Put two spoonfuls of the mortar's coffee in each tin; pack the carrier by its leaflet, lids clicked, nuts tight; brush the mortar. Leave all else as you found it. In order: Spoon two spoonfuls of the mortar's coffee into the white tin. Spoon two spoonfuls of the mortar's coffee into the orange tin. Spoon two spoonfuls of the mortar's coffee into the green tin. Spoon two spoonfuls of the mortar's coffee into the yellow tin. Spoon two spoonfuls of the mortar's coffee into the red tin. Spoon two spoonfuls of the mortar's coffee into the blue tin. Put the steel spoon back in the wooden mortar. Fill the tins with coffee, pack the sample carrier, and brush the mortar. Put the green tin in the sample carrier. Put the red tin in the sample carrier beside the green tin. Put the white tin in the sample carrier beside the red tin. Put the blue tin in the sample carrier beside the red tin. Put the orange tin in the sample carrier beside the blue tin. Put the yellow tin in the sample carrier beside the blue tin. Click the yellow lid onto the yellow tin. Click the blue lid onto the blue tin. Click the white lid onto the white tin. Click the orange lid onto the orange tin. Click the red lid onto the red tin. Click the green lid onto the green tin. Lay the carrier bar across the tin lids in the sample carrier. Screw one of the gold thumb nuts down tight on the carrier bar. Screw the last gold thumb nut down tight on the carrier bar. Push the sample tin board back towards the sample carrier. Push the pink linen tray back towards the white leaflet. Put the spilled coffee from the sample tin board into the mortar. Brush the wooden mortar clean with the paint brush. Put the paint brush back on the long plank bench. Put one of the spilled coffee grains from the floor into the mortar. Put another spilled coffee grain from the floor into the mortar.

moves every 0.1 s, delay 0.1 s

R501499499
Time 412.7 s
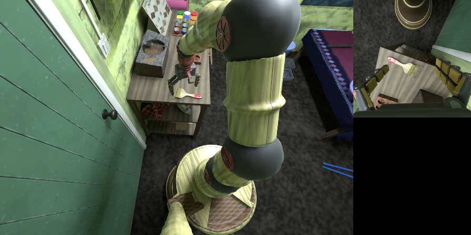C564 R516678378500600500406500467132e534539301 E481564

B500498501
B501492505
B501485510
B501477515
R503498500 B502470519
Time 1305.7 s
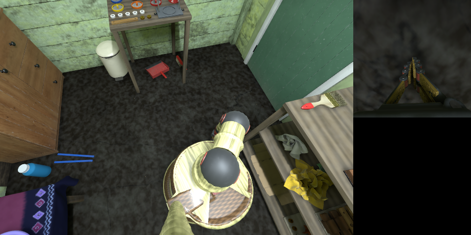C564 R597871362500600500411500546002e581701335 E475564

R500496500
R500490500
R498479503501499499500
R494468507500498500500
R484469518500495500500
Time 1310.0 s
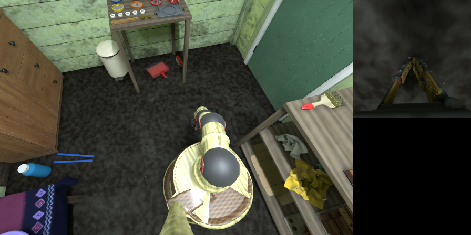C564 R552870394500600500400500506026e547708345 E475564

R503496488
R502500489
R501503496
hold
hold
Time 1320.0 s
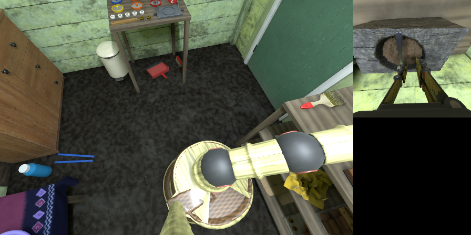C564 R774629295547588508483499599024e638588278 E475564

hold
R495499500
R493499501
hold
hold
hold
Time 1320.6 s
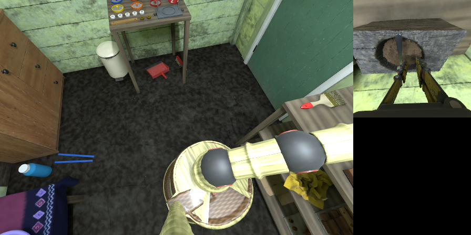C564 R773629295547588508483500599024e637585278 E475564

R492495500499500502500
R483490503499500503500
R469488512499498504500
R457490521499496506500
R449493529498495508500
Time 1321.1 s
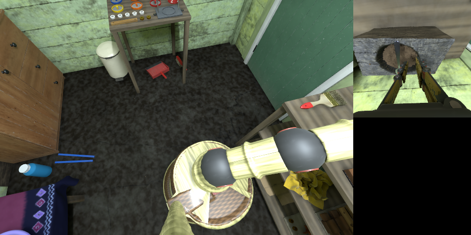C564 R761626300541591508481500598024e629573279 E475564

R446498534498494509500
R445502535498494510500
R444504534497494510500
R444507534497493509500
R444509533497493509500
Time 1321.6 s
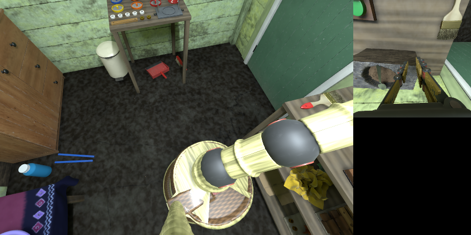C564 R732628319525596508469500595024e613558286 E475564

R443510531497493509500
R443512530497493509500
R443514529497492509500
R443515527497492509500
R442516525497492508500
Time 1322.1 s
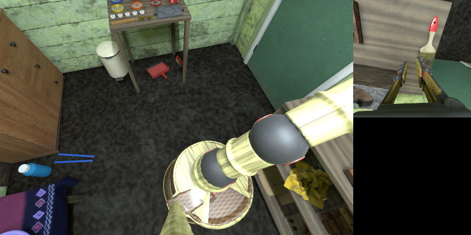C564 R702635335510599504457501590024e599550291 E475564

R442516524497492508500
R441517523497491507500
R441518521497491506500
R440519518499491504500
R440519517500491502500
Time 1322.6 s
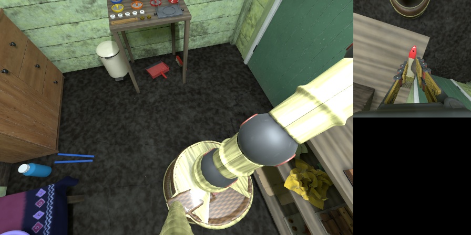C564 R670646347500600500442500582024e585544294 E475564

R439520514500491501500
R440521513500491501500
R441522511501490501500
R441523509501490501500
R440524507500490501500
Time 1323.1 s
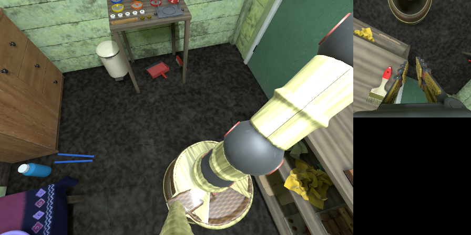C564 R638658354501600500429501570024e570539292 E475564

R440525507500489501500
R441526506501488501500
R442527504501488501500
R441526503501488501500
R440526503500488501500
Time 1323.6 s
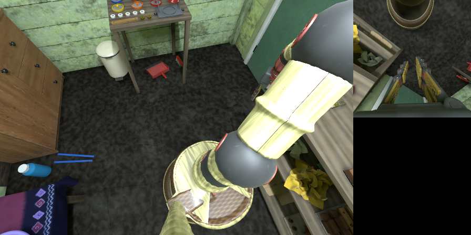C564 R609672358501600500416501555024e561538291 E475564

R440526502500487501500
R441526503501486502500
R442526504501485502500
R442527504501484501500
R442528506501484501500
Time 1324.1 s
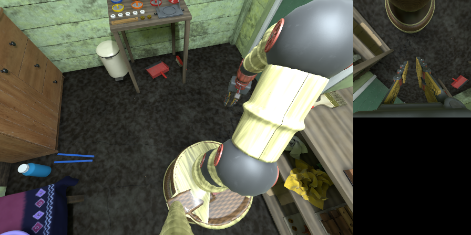C564 R574689360501600500404501528024e551541296 E475564

R442529508501484502500
R442530507500484502500
R442530505500485501500
R442530502501485501500
R442530499501484502500
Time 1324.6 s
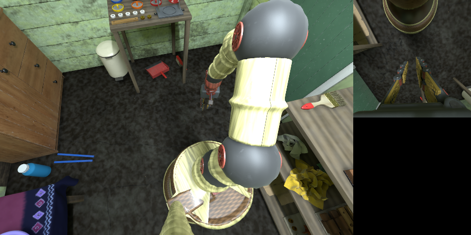C564 R543706364501600499400501499024e541548308 E475564

R443531494501484502500
R443530492501484502500
R444531488501484502500
R445531485501485502500
R446532482500485502500
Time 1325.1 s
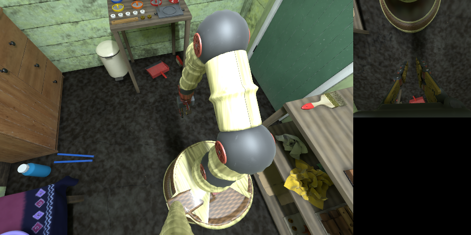C564 R515722359501600500404501473024e528556317 E475564

R447532480500484502500
R448533476500484502500
R450533473500485502500
R452533471500485502500
R454534469500485502500
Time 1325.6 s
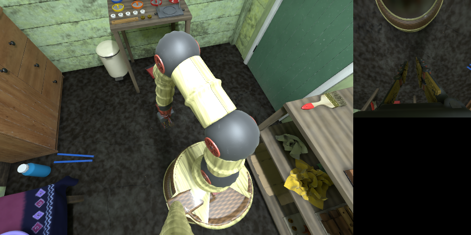C564 R487740346501600500416501446024e506569321 E475564

R457535466500485502500
R459535464500485502500
R461535462500485501500
R464536460500485501500
R466537458500485502500
